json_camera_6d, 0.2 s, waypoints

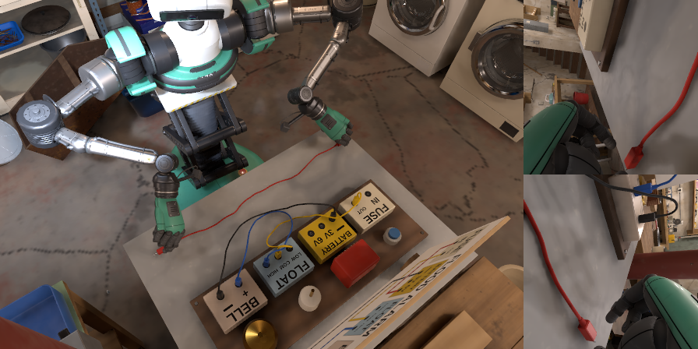R -268 184 1008, -50 74 45, 59 67 -45, 16, tips 15 25 125, 15 69 126, 7 43 74, -10 40 66, -22 39 59. L 259 -121 1220, 50 15 85, -57 -68 46, 16, tips 15 -25 124, 16 -68 125, 6 -44 75, -10 -40 66, -21 -39 60. Base. Camera 982, 1 -56 -83
{"right": {"position": [-0.268, 0.184, 1.008], "rotation": [0.638, -0.036, 0.769, 0.585, 0.672, -0.453], "gripper": 0.016, "thumb": [0.015, 0.025, 0.125], "index": [0.015, 0.069, 0.126], "middle": [0.007, 0.043, 0.074], "ring": [-0.010, 0.040, 0.066], "little": [-0.022, 0.039, 0.059]}, "left": {"position": [0.259, -0.121, 1.220], "rotation": [-0.650, 0.717, 0.253, -0.572, -0.681, 0.458], "gripper": 0.016, "thumb": [0.015, -0.025, 0.124], "index": [0.016, -0.068, 0.125], "middle": [0.006, -0.044, 0.075], "ring": [-0.010, -0.040, 0.066], "little": [-0.021, -0.039, 0.060]}, "base": [0.000, 0.000, 0.000]}

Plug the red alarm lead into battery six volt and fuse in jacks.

{"right": {"position": [-0.267, 0.193, 1.023], "rotation": [0.638, -0.037, 0.769, 0.586, 0.672, -0.453], "gripper": 0.010, "thumb": [0.015, 0.030, 0.125], "index": [0.015, 0.064, 0.126], "middle": [0.007, 0.043, 0.073], "ring": [-0.010, 0.040, 0.066], "little": [-0.021, 0.039, 0.059]}, "left": {"position": [0.259, -0.112, 1.233], "rotation": [-0.643, 0.722, 0.257, -0.579, -0.677, 0.454], "gripper": 0.011, "thumb": [0.015, -0.029, 0.124], "index": [0.016, -0.064, 0.125], "middle": [0.006, -0.044, 0.075], "ring": [-0.010, -0.040, 0.066], "little": [-0.021, -0.039, 0.059]}, "base": [0.000, 0.000, 0.000]}
